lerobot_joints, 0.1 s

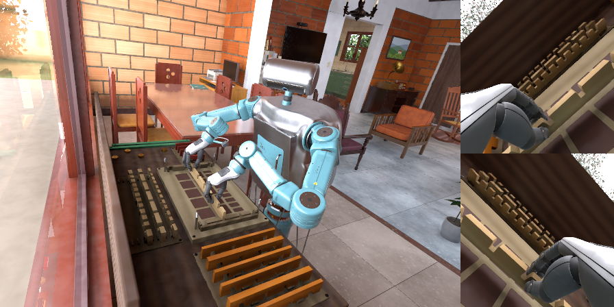R joints 72 37 -71 134 30 -103 79, 471 -123 54, 6 -3 -100, 100 -1 7, 5, tips 16 36 124, 24 56 126, 6 56 125. L joints 71 40 -71 134 30 -98 79, 472 121 47, 6 -2 -100, -100 1 -6, 5, tips 15 -36 124, 24 -57 126, 7 -57 125. Torso joints 202. Base. Camera 849 825 586, -47 -79 -40, -88 46 13
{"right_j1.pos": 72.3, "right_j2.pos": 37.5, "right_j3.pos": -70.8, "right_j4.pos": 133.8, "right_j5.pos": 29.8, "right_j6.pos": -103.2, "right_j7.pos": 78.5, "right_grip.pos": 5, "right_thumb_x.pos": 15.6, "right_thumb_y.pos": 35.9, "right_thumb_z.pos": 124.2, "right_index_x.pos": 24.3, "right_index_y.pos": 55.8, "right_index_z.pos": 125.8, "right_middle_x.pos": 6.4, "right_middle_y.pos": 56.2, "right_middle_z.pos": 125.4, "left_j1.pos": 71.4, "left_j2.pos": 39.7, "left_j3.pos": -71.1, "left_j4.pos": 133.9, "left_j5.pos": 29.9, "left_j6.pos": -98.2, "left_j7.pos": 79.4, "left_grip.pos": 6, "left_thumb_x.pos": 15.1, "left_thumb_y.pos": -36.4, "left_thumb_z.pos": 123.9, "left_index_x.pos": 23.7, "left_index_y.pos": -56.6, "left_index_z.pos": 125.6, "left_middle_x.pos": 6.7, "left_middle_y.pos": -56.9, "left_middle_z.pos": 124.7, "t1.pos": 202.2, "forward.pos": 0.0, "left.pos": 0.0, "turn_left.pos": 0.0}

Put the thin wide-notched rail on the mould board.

{"right_j1.pos": 71.7, "right_j2.pos": 37.1, "right_j3.pos": -71.4, "right_j4.pos": 133.4, "right_j5.pos": 28.8, "right_j6.pos": -102.8, "right_j7.pos": 78.7, "right_grip.pos": 0, "right_thumb_x.pos": 17.2, "right_thumb_y.pos": 49.1, "right_thumb_z.pos": 120.1, "right_index_x.pos": 22.4, "right_index_y.pos": 48.8, "right_index_z.pos": 123.2, "right_middle_x.pos": 6.2, "right_middle_y.pos": 51.3, "right_middle_z.pos": 122.4, "left_j1.pos": 70.9, "left_j2.pos": 40.3, "left_j3.pos": -71.3, "left_j4.pos": 133.9, "left_j5.pos": 29.3, "left_j6.pos": -97.4, "left_j7.pos": 79.2, "left_grip.pos": 0, "left_thumb_x.pos": 16.0, "left_thumb_y.pos": -48.3, "left_thumb_z.pos": 119.7, "left_index_x.pos": 22.2, "left_index_y.pos": -49.6, "left_index_z.pos": 123.3, "left_middle_x.pos": 6.2, "left_middle_y.pos": -52.5, "left_middle_z.pos": 122.5, "t1.pos": 202.3, "forward.pos": 0.0, "left.pos": -0.2, "turn_left.pos": 0.0}
